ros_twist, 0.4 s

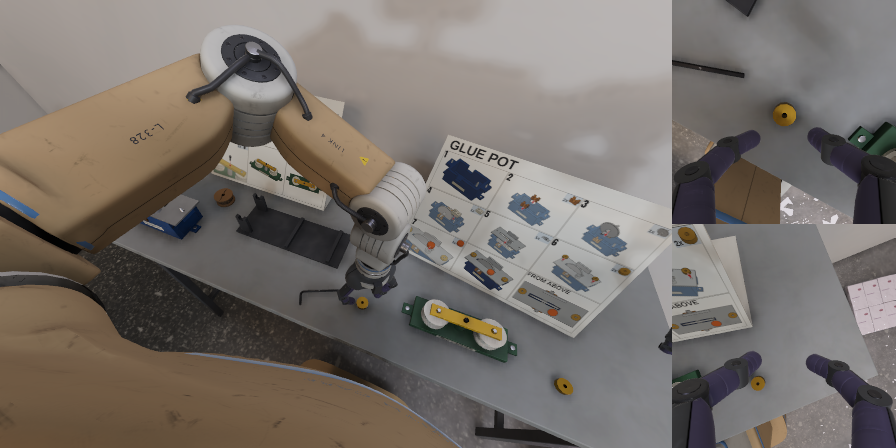R 349 -431 1016, 32 -14 -94, -41 -91 0, 39, tips 0 -28 146, 0 28 146. L 305 53 901, 0 1 -100, 61 -79 -1, 42, tips 0 29 146, 0 -29 146. Base. Head 23 53. Camera 86 26 1441, 56 24 -80, 39 -92 0

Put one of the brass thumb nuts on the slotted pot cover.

right_twist: {linear: {x: 0.000, y: 0.000, z: 0.000}, angular: {x: 0.00, y: 0.00, z: 0.00}}
right_gripper: {position: 0.040}
right_thumb: {thumb_x: 0.000, thumb_y: 0.000, thumb_z: 0.000}
right_index: {index_x: 0.000, index_y: 0.000, index_z: 0.000}
left_twist: {linear: {x: 0.012, y: 0.002, z: -0.051}, angular: {x: 0.00, y: 0.00, z: 0.00}}
left_gripper: {position: 0.042}
left_thumb: {thumb_x: 0.000, thumb_y: 0.000, thumb_z: 0.000}
left_index: {index_x: 0.000, index_y: 0.000, index_z: 0.000}
cmd_vel: {linear: {x: 0.000, y: 0.000}, angular: {z: 0.000}}
head: {pan: 0.00, tilt: 0.00}
